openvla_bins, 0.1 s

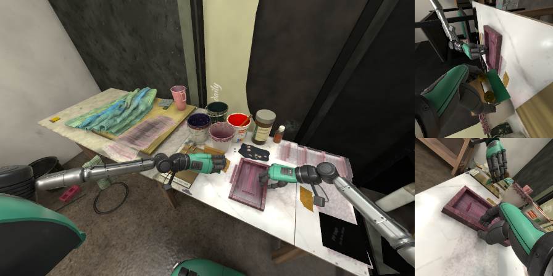R 251 202 608, -21 64 74, -89 -44 13, 11, tips 14 33 124, 24 59 126, 6 59 125, -10 43 55, -22 42 51. L 19 99 615, 39 -14 91, -89 -29 34, 83, tips 15 0 124, 21 -98 125, 5 -98 125, -12 -98 122, -27 -95 107. Base. Camera 594, -4 -72 -69

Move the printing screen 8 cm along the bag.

128 126 126 129 128 128 35 128 127 128 128 128 128 128 129 128 128 128 128 128 128 128 128 128 128 128 128 128 181 128 128 128 128 128 128 128 128 128 128 128 128 128 128 128 128 128 128
